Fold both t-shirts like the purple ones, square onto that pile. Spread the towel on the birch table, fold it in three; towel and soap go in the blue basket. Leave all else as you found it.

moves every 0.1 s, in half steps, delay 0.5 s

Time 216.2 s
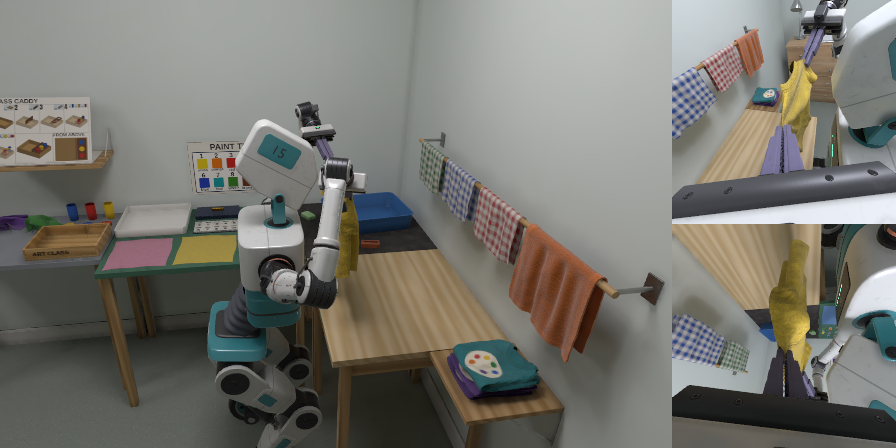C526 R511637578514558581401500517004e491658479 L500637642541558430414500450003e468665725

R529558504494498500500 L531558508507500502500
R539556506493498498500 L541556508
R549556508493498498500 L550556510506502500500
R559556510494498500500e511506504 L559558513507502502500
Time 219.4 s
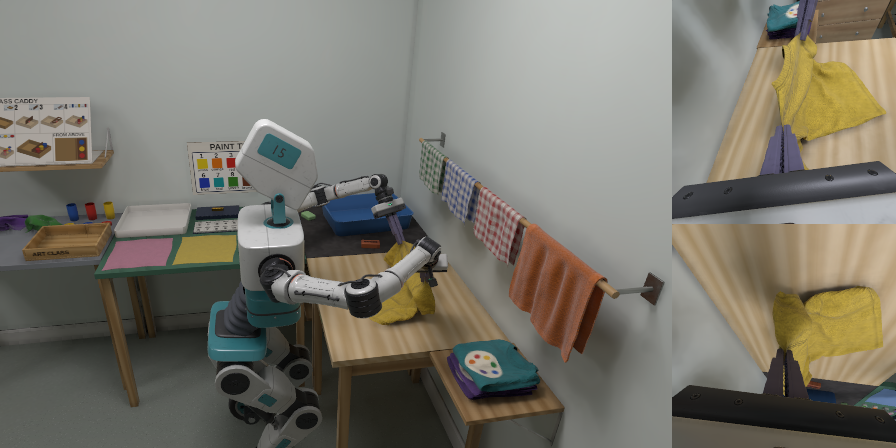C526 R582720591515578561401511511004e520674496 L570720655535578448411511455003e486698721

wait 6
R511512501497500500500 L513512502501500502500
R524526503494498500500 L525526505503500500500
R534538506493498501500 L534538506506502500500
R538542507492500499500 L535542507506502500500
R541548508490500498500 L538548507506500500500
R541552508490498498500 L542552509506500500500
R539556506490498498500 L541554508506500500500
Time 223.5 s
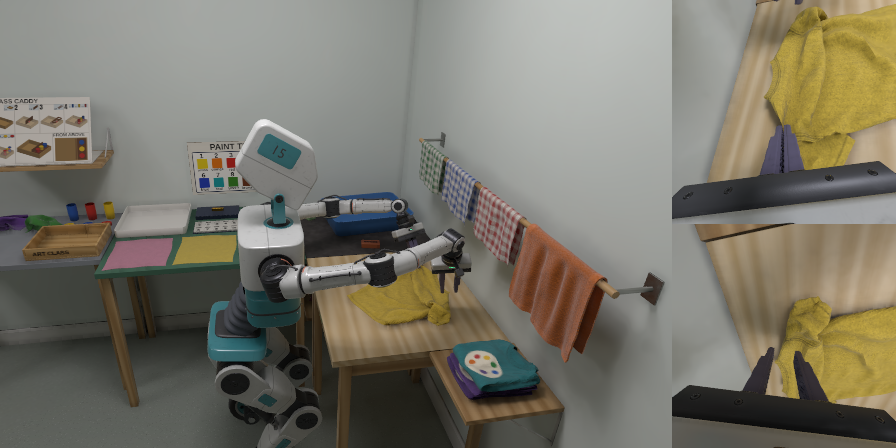C526 R606735597515593533401513507036e535675532 L592750658533584457410514459003e499705707

R501542510
R500538506
R501530504500500500500
R501518502
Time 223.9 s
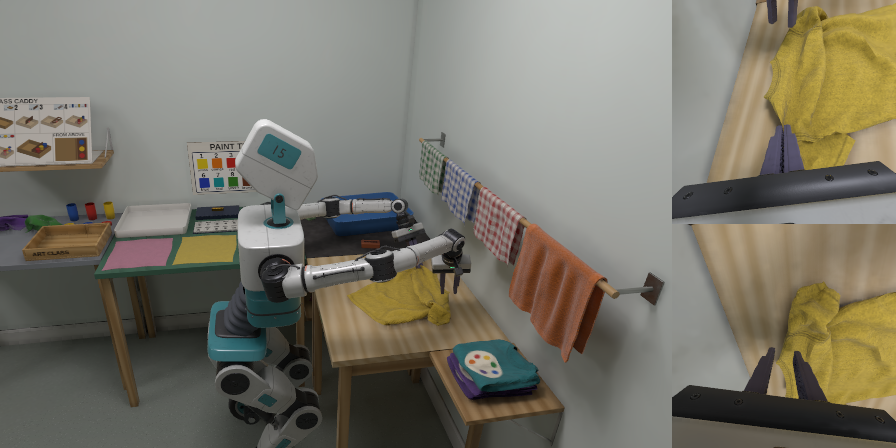C526 R609742604513595528401511511033e536679544 L592750659532584457410514459003e499705707

R500506500
hold
hold
hold
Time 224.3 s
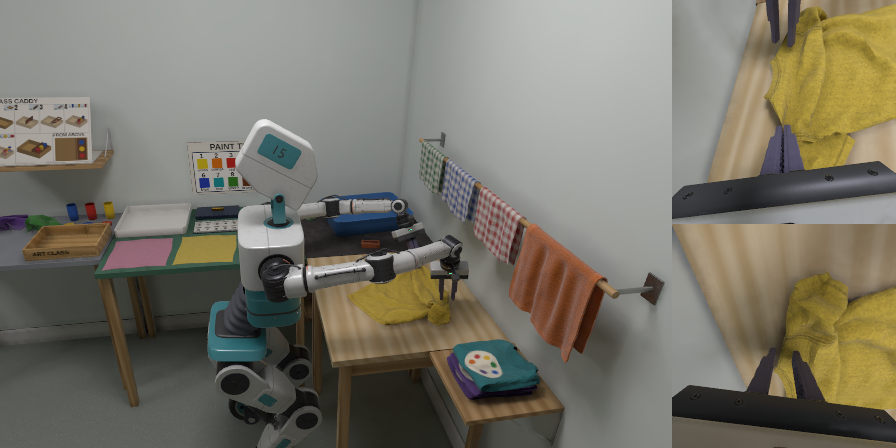C526 R609751607513596526401510514030e537683548 L592750658532584457410514459003e499705707

hold
hold
hold
R500502500500500500495
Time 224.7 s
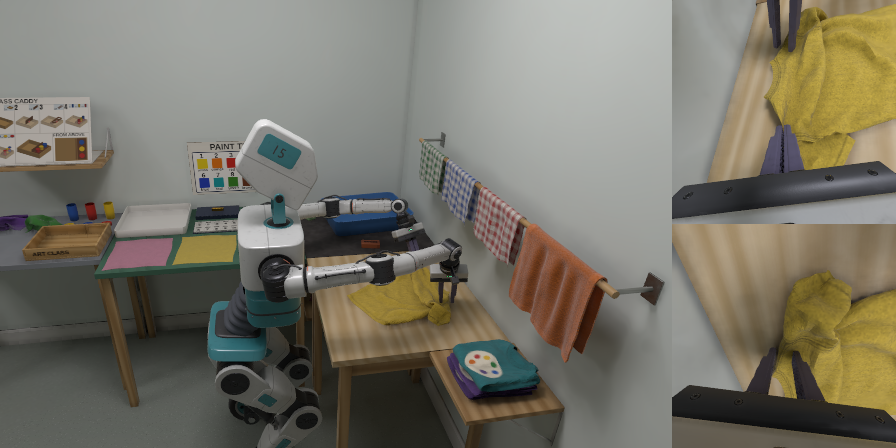C526 R609753607513596526401510514030e537685548 L592750658533584457410514459003e499705707

R500502500500500500490
R498502501
R496500501500500500485
R494500500
R494500500500500500494
R494500502
R494500502500500500497
R494500500
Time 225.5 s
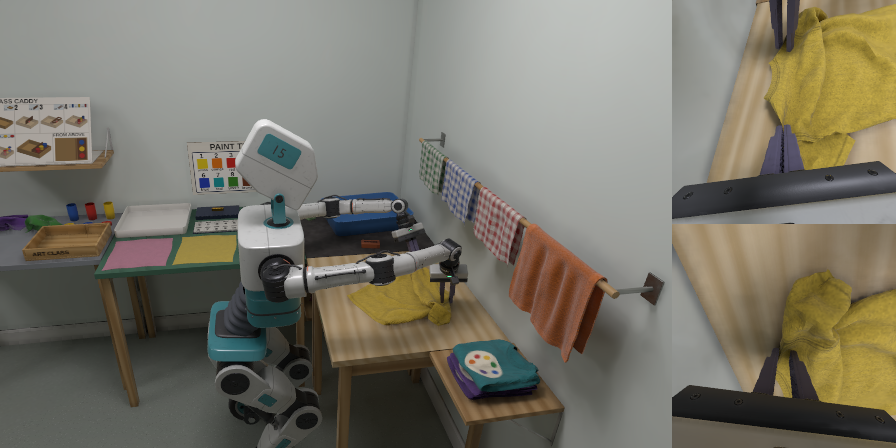C526 R609754607513596526401510514015e537685548 L592750658532584457410514459003e499705707

R494500500
R496500501
R494500502
hold
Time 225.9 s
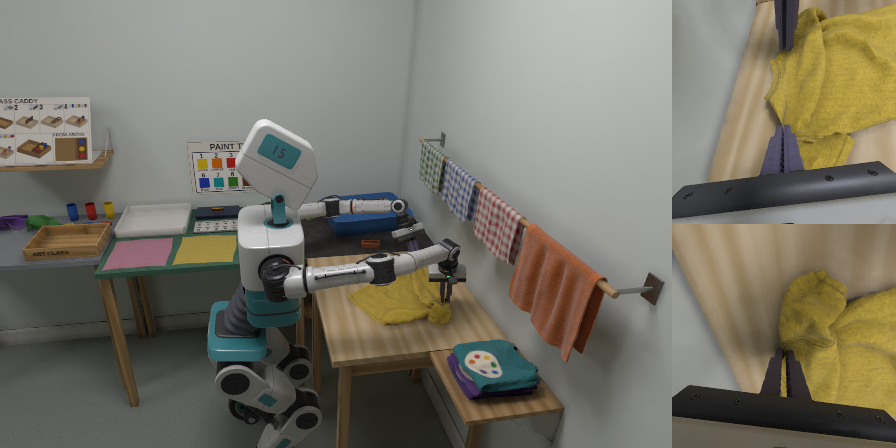C526 R607754607513596526401510514002e537684547 L592750658532584457410514459003e499705707

R497500500
hold
hold
hold
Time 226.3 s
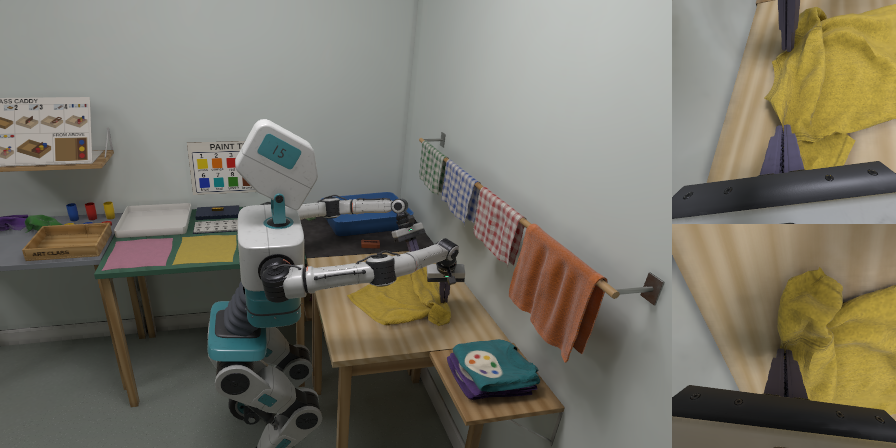C526 R606754607513596526401510514002e537683545 L592750658532584457410514459003e499705707

hold
R496480498504498499500 L499484498498500501500
R490458495510498499500 L495468497496500501500
R487440490514498498500 L489456496
R482434491517496499500 L485452497496500501500
R478428493517496499500 L483442496494502502500
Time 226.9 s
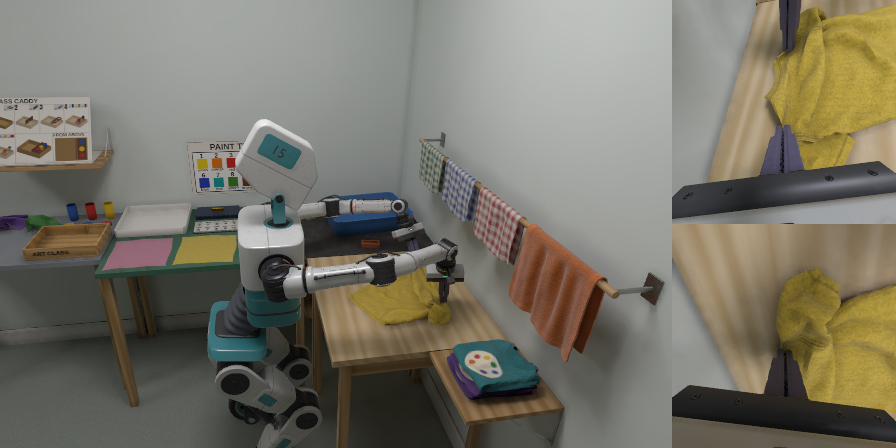C526 R606754607513596526401510514002e537683544 L592750658532584457410514459003e499705707

R474426491517496499500 L479438494494502502500
R470424489518496500500e482470442 L474436494494500500500e489474518
R464422489517498501500 L469432492492498499500e484474521
R457422487513498502500 L463430490492498499500
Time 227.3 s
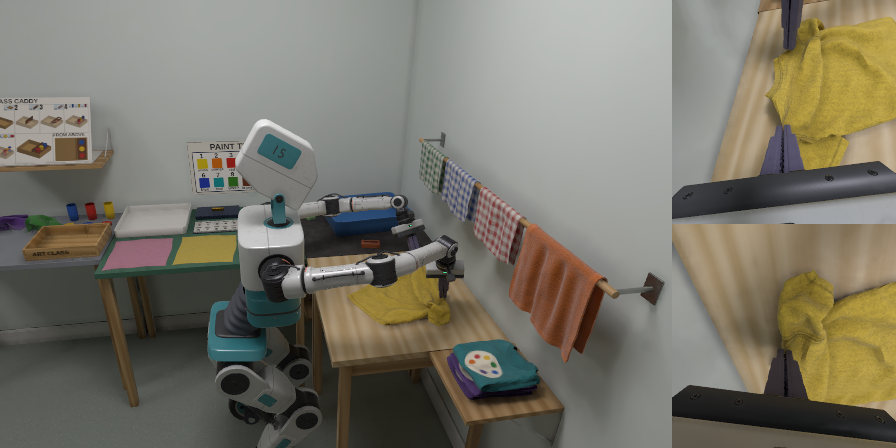C526 R604746606514594532401510513002e536679537 L591744658532583455410513459003e498703708

R454424486513498502500 L457432489492500499500
R451426486513498502500 L454432489492500499500
R450432487513496502500 L453436491490500501500
R450438490511496504500 L453440491493500501500
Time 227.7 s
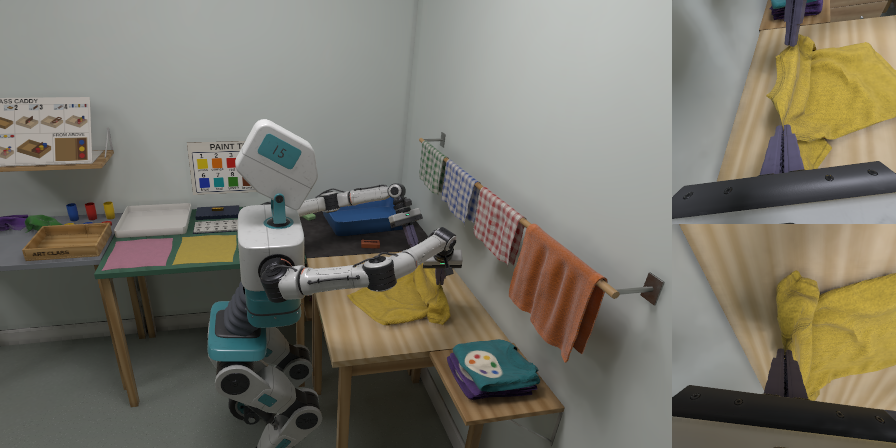C526 R598729604514588545401510512002e533673523 L586730657531582451410510459003e497698711

R451444489511498504500 L453444491493500501500
R455452491510498502500 L457452489494500500500
R464464491507498502500e482488476 L464460491494500500500e480486514
R480478496 L479478497
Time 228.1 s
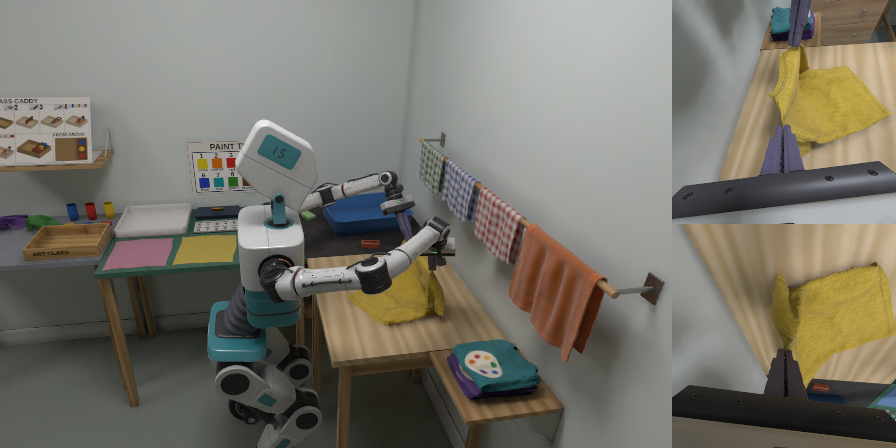C526 R588712601513583554401508512002e527668512 L577715655533578447410508457003e492695716

R494494500
L502502499
hold
hold
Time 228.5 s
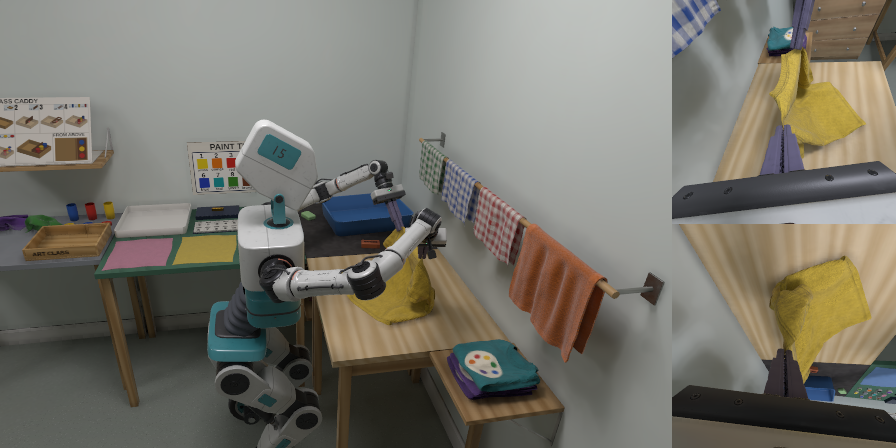C526 R578700599511579561401506511002e522666503 L567703653533575443410506456003e488692720

hold
hold
hold
hold
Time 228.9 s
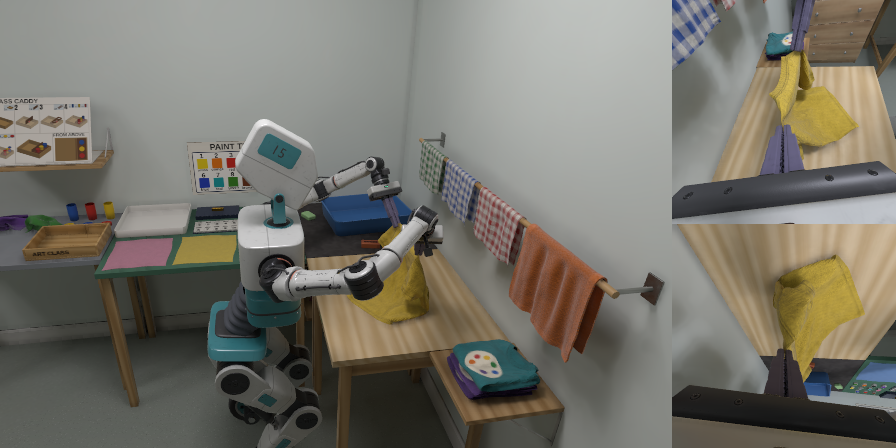C526 R575697598510578562401505510002e521664502 L564700652533574442410505456003e486691721

hold
hold
hold
hold
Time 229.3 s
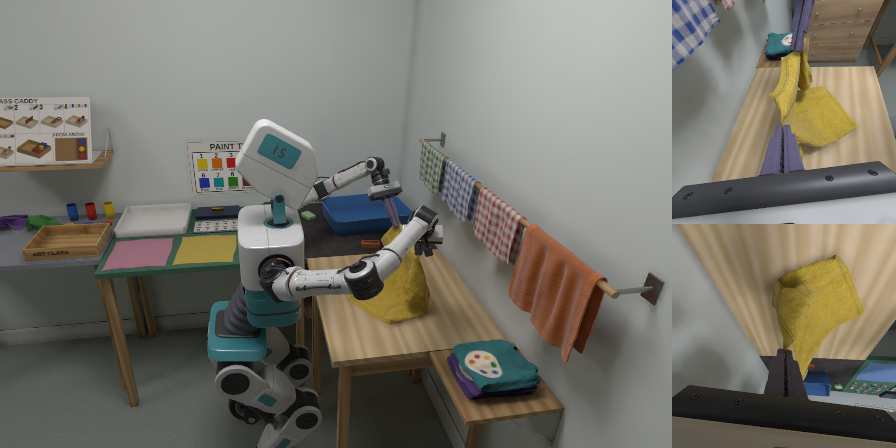C526 R575697598510578562401505510002e521664502 L564700652533574442410505456003e486691721

hold
hold
hold
hold
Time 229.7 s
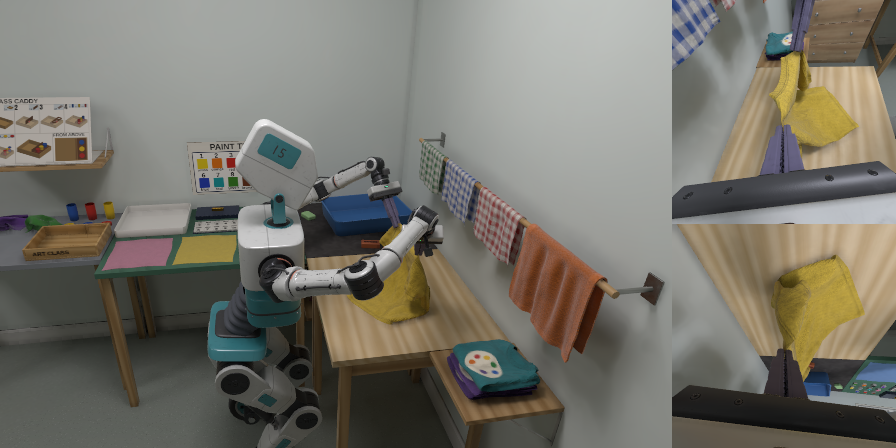C526 R575697598510578562401505510002e521664502 L564700652533574442410505456003e486691721

hold
hold
hold
hold
